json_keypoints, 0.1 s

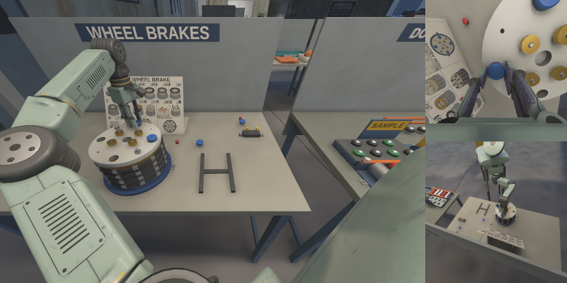R 837 -86 179, 0 0 -100, -65 76 0, 34. Base. Head -34 40. Camera 225 -48 511, 63 -43 -64, -56 -83 0
{"arm": {"points": [836.8, -86.8, 299.4, 854.8, -107.0, 179.4, 819.8, -65.6, 179.4]}, "base": [0.0, 0.0, 0.000], "head": [-0.599, 0.699]}

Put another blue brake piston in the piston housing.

{"arm": {"points": [837.8, -86.5, 289.5, 851.9, -103.3, 169.4, 823.0, -69.1, 169.6]}, "base": [0.0, 0.2, 0.000], "head": [-0.598, 0.699]}
